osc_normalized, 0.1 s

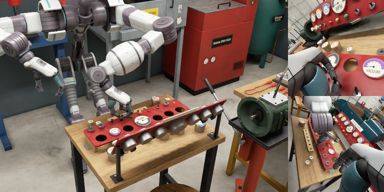R 617 -352 1071, -1 0 -100, 64 77 0, 66, tips 21 15 153, 34 101 155, 9 101 154. L 707 -35 887, 3 5 -100, -60 -80 -6, 4, tips 25 -39 134, 28 -72 136, 9 -56 79. Base. Camera 1916 -585 1806, -75 42 -51, 47 88 3

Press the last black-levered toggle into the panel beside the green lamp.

[0.000, 0.000, 0.000, 0.000, 0.000, 0.000, -0.10, 0.000, 0.000, 0.000, 0.000, 0.000, 0.000, 0.000, 0.000, 0.000, 0.001, -0.001, -0.004, 0.000, 0.000, 0.000, 1.00, 0.000, 0.000, 0.000, 0.000, 0.000, 0.000, 0.000, 0.000, 0.000, 0.000, 0.000, 0.000]
